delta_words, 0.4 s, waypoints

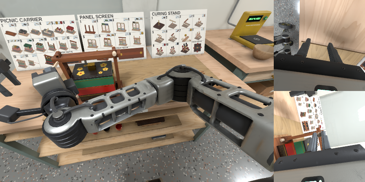R -253 209 272, -58 1 82, 0 -100 2, 13. L -487 313 319, 0 100 0, -17 0 98, 52. Base. Head -10 46. Camera 446, 0 72 69, 100 0 0

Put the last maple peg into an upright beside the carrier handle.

R left 9 up 1 away 11 tipaway 1 close 13 L right 0 B500500500 E500500
